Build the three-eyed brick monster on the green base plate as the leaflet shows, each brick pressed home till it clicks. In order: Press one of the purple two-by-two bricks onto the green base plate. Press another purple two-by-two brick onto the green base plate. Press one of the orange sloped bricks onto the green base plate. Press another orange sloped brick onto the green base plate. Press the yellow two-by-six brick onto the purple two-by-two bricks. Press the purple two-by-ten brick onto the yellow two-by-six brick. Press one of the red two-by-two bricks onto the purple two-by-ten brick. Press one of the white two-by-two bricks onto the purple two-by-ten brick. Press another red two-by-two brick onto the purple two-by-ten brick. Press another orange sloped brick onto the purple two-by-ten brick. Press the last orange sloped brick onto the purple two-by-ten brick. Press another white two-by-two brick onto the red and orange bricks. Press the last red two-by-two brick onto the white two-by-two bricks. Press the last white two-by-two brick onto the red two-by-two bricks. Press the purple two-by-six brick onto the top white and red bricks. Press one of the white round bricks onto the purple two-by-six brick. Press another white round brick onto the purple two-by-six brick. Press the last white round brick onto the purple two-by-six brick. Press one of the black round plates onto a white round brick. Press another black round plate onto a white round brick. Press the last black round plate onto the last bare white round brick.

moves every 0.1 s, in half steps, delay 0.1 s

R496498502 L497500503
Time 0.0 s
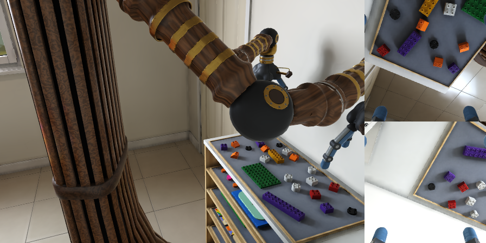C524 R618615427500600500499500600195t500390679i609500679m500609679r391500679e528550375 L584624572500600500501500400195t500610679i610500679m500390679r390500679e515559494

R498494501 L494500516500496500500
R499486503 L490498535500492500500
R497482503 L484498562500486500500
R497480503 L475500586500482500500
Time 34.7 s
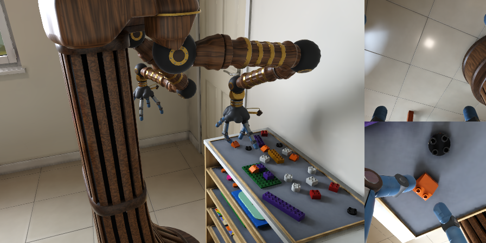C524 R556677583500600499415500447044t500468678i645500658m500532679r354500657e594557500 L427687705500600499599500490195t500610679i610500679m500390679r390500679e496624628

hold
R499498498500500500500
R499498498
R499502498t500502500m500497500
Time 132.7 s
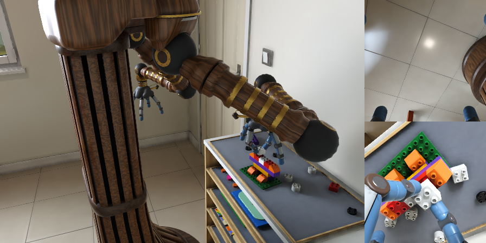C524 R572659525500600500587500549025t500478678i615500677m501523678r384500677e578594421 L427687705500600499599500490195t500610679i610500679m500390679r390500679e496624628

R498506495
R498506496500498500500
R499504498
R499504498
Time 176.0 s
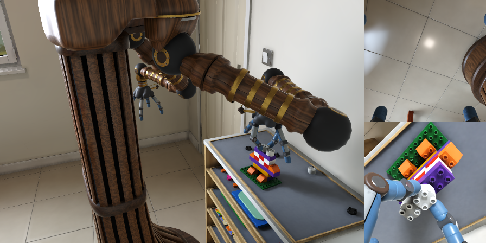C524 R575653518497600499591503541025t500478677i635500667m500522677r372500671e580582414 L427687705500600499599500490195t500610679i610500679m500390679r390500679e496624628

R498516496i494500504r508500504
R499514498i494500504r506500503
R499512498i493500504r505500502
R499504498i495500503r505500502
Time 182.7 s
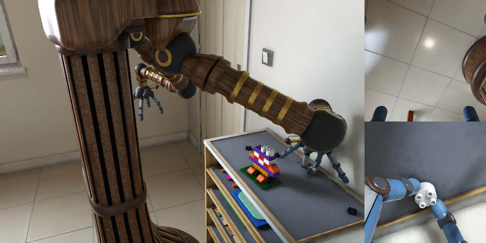C524 R628683520508599507577489563028t500477679i636500666m500524679r364500666e581588422 L427687705500600499599500490195t500610679i610500679m500390679r390500679e496624628

R497496499
R495478498
R487456499500498500500
R464444503499496503500e508472490
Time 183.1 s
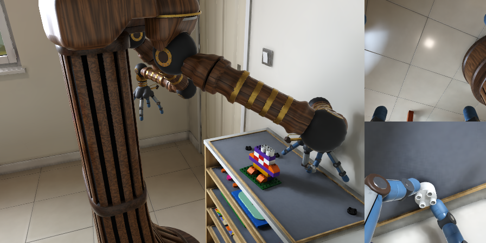C524 R627678520508599507577489563028t500477679i638500665m500524679r362500665e582586421 L427687705500600499599500490195t500610679i610500679m500390679r390500679e496624628

R439442506497494503500e508472490
R429440508497492503500e507474490
R429442508497492503500e506476493
R428442506497492503500e507476497
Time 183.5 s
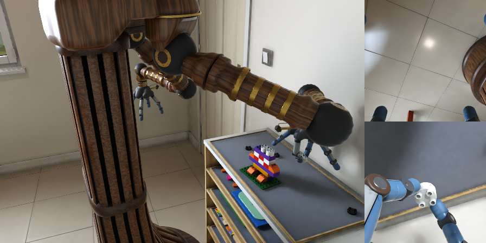C524 R613665522507600505573492567028t500477679i638500665m500524679r362500665e583579418 L427687705500600499599500490195t500610679i610500679m500390679r390500679e496624628

R426442507498492505500
R428440506498492505500
R428440506495492504500
R426442507495492504500
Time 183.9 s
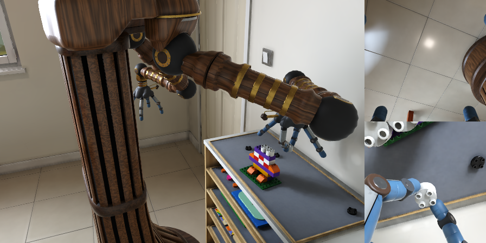C524 R597652523504600504569494572028t500477679i638500665m500524679r362500665e584575417 L427687705500600499599500490195t500610679i610500679m500390679r390500679e496624628

R427444509495492504500e515476515
R423454508495492504500e517476519
R418468508498490505500
R424498506498490505500
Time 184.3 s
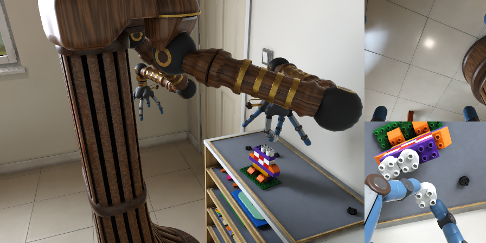C524 R580642525502600502565497576028t500477679i638500665m500524679r362500665e587571420 L427687705500600499599500490195t500610679i610500679m500390679r390500679e496624628

R434526505497494503500
R460536505497496503500
R483534501
R495520498
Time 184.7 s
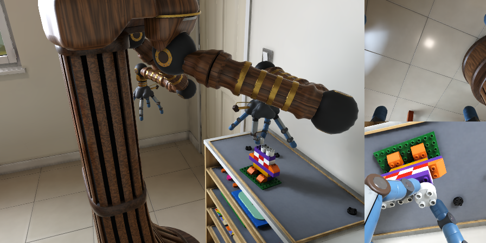C524 R571648526500600500562500578028t500477679i638500665m500524679r362500665e587575423 L427687705500600499599500490195t500610679i610500679m500390679r390500679e496624628

hold
hold
R499500494500498500500
R502504490498496501500
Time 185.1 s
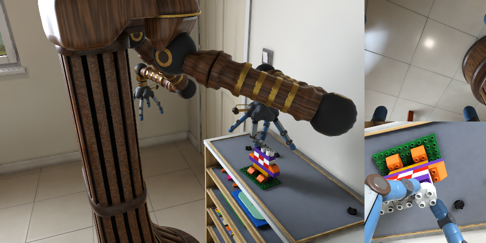C524 R571650525500600500561500579028t500477679i638500665m500524679r362500665e586576423 L427687705500600499599500490195t500610679i610500679m500390679r390500679e496624628

R503504492
hold
R499502498
hold
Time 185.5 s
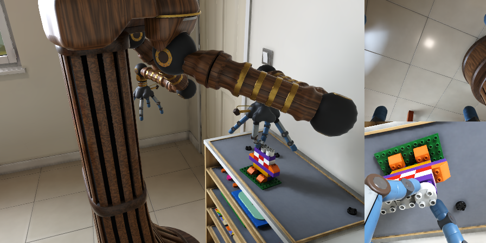C524 R572651525499600499561501580028t500477679i638500665m500524679r362500665e586576422 L427687705500600499599500490195t500610679i610500679m500390679r390500679e496624628

R499502498
R499504498
hold
hold
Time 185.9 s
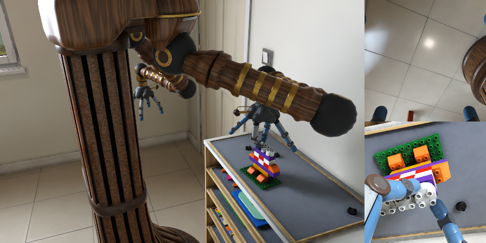C524 R572651525499600499561501580027t500477679i638500665m500524679r362500665e586576422 L427687705500600499599500490195t500610679i610500679m500390679r390500679e496624628

hold
R497502499t500508496m500489495
Rt500513493i498500502m500482490r502500502
R497506499t500516491i495500503m500477487r505500503
R499510498t500516491i494500504m500476486r506500504e501500502
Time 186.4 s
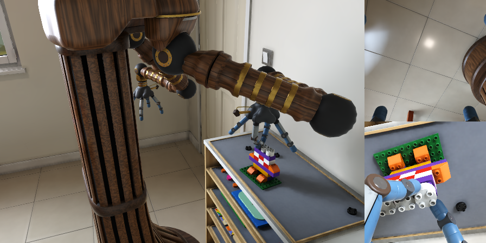C524 R572652525500600499561501580025t500478679i636500666m500523679r364500666e586577422 L427687705500600499599500490195t500610679i610500679m500390679r390500679e496624628

R499514498t500518490i495500504m500473485r505500504e501500502
R499516498t500520488m500470482
R499512498t500522487i501500499m500468480r499500499
hold
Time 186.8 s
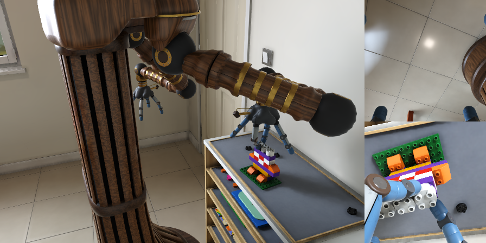C524 R572653525500600499561501580025t500478678i630500671m500523678r370500671e586576422 L427687705500600499599500490195t500610679i610500679m500390679r390500679e496624628

R499504498t500522487i499500501m501467479r501500501
R499496498t500523486i496500502m501466478r504500502
hold
Ri498500501m500466478r502500501
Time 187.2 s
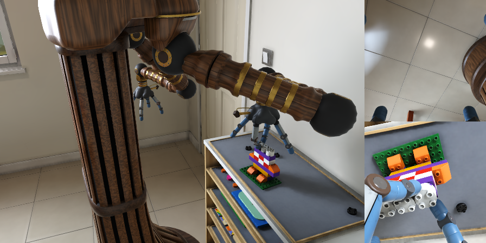C524 R572653525499600499561501580025t500478678i626500673m500523678r374500673e586576422 L427687705500600499599500490195t500610679i610500679m500390679r390500679e496624628

Ri496500502r504500502
hold
Rt500519489m500472483
Rt500509496i502500499m500481490r498500499
Rt500480506i511500493m500519506r489500493
Rt500442508i516500490m500563507r484500490
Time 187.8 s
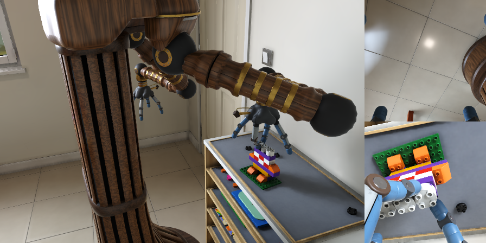C524 R572653525499600499561501580026t500477679i623500674m500523679r377500674e586576422 L427687705500600499599500490195t500610679i610500679m500390679r390500679e496624628

Rt500420502i516500489m500576504r484500489
Rt500436495i513500490m500564496r487500490
Rt500468494m500538492
Rt500487495m500519494
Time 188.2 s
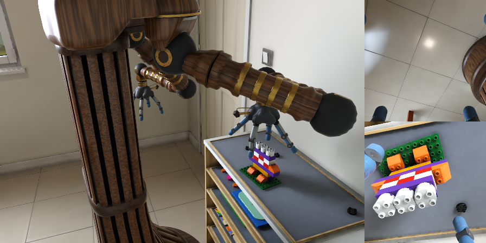C524 R572653525499600499561501580167t500404684i640500663m500590685r360500663e586576422 L427687705500600499599500490195t500610679i610500679m500390679r390500679e496624628

Rt500496498i505500496m500510497r495500496
Rt500496499
Rt500503500i504500496m500500499r496500496
Rt500517504m500485504
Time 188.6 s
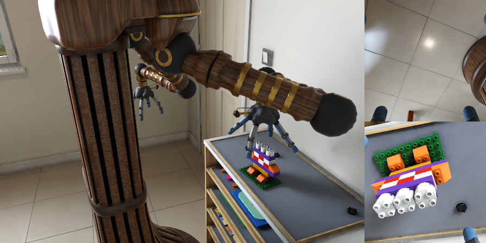C524 R572653525499600499561501580195t500391679i644500659m500609679r356500659e586576422 L427687705500600499599500490195t500610679i610500679m500390679r390500679e496624628

Rt500527507m500483505
Rt500527506m500482504
Rt500528503m500482503
Rt500528501m500482502
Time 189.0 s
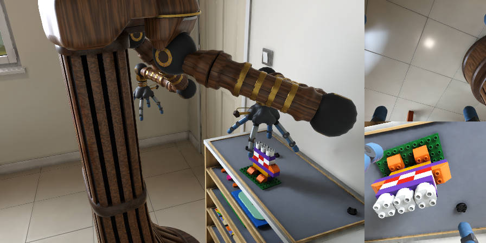C524 R572653525499600499561501580158t500416686i646500658m500594683r354500658e586576422 L427687705500600499599500490195t500610679i610500679m500390679r390500679e496624628

Rt500528499m500482501
Rt500527497m500482501
Rt500521496m500483500
Rt500516494m500485500
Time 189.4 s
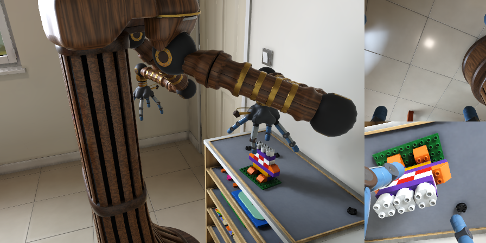C524 R572653525499600499561501580096t500455685i646500657m500570685r354500657e586576422 L427687705500600499599500490195t500610679i610500679m500390679r390500679e496624628

Rt500510495m500486500
Rm500487500
Rm500487499
R497494499t500491498m500489492
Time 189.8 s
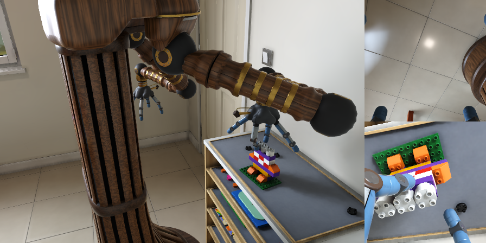C524 R572653525499600499561501580068t500467679i646500657m500555685r354500657e586576422 L427687705500600499599500490195t500610679i610500679m500390679r390500679e496624628

R497474499t500494490m500487483
R503454501500502500500t500499486m500487480
R522464521500520500500t500505487
R544490548500542500500t500505494m500500499
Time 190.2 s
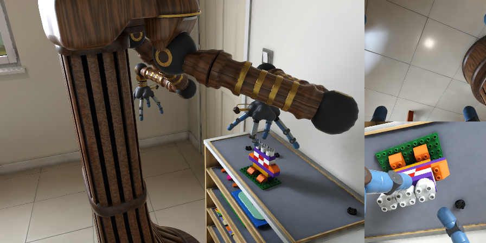C524 R573646526500600499563501578052t500464668i646500657m500535667r354500657e587574424 L427687705500600499599500490195t500610679i610500679m500390679r390500679e496624628

R557520564500554500500t500503499i498500502m500496500r502500502e515526559
R562540569502554499500t500495504i500499500m500499498r499500500e511532563
R555562559501548497500t500498500i501500500m500497496e501546556
R545578548501542497500t500501497m500498497e494550551
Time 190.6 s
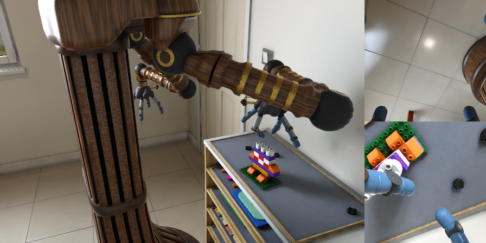C524 R585652540499600499588502548048t500465666i645500658m500532664r354500657e590581437 L427687705500600499599500490195t500610679i610500679m500390679r390500679e496624628

R541586543501538497500t500505496m500497499e490552546
R539586542503536497500t500504498e488552547
R536584541503534497500t500501500m500497498r499500499e487548545
R536578536503532497500t500506496i498500502m500487493r502500502e487542545
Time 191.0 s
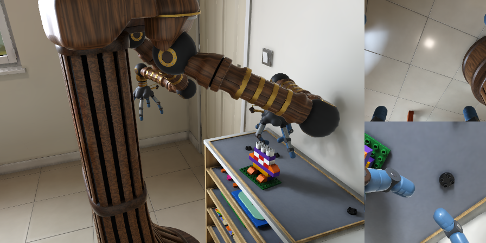C524 R594668549499600499597502524042t500469663i645500658m500530663r355500658e588590445 L427687705500600499599500490195t500610679i610500679m500390679r390500679e496624628

R527564525503524497500t500501500i501500499m500500501r499500499
R514546516501514497500t500502498i500500499m500495498r500500499
R507524506501506497500t500498502i502500498m500507504r498500498
Ri503500497r497500497
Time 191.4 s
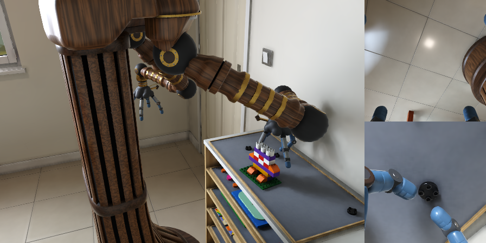C524 R600683555499600499600501505034t500471661i643500661m500525660r357500661e585598454 L427687705500600499599500490195t500610679i610500679m500390679r390500679e496624628

R498500496
Rm500502501
R499502498t500502500i503500497m500498500r497500497
R500514500t500508500m500492500
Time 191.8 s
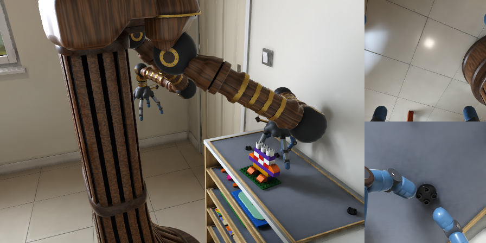C524 R600684555500600500600500505040t500470663i643500660m500530663r357500660e585598453 L427687705500600499599500490195t500610679i610500679m500390679r390500679e496624628

R502526499t500503500m500498500
R501520497t500502499i502500498m500496498r498500499
R499508498t500502500i504500496m500497500r496500496
Rt500504500m500496500
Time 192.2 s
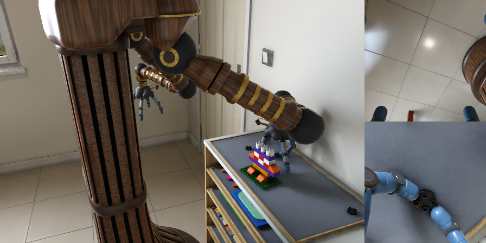C524 R600688556500600500600500505031t500475662i641500662m500525662r358500661e584600454 L427687705500600499599500490195t500610679i610500679m500390679r390500679e496624628

R498498496t500504501m500496501
R498496496t500499500m500499499r499500499
Rt500501498i502500498m500496497r504500504
Ri499500501r507500506
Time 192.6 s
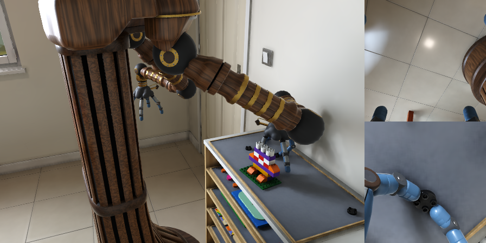C524 R600688556500600500600500505026t500477663i641500662m500523663r354500658e584600454 L427687705500600499599500490195t500610679i610500679m500390679r390500679e496624628

R499496498t500503498i497500502r508500506
R499478498t500503499i497500502r508500506e509486500
R496454495500498500500i497500502r508500506
R482434480500492500500i494500504r508500505
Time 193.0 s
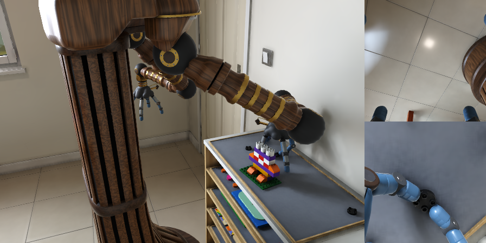C524 R600684556500600500600500505025t500477662i637500665m500522662r363500665e586597453 L427687705500600499599500490195t500610679i610500679m500390679r390500679e496624628

R466424463500488500500i493500505r508500505
R456422452500484500500e508466450
R453424449500482500500i495500503r503500502e508462450
R455426448499482503500e505464454
